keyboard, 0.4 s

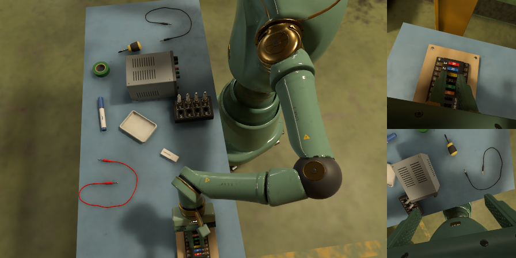R -125 567 723, 0 100 0, -2 0 100, 110. L 6 850 24, 8 79 -61, -99 1 -12, 18. Base. Camera 1759, 0 92 40, 100 0 0

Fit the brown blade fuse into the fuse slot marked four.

L> d1 r8 w2 z15
